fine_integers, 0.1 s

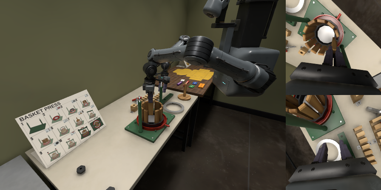R 446 -196 172, 13 29 -95, 68 -72 -12, 40. L 534 84 228, -3 -5 -100, 6 100 -5, 11. Base. Camera 516 904 664, 7 -90 -44, -100 -7 -2
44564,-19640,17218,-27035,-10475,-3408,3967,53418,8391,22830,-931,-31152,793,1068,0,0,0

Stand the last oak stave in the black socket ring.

41565,-22418,13741,-28501,-9592,-1885,3967,52876,9650,19387,-67,-31379,69,0,6,5,3
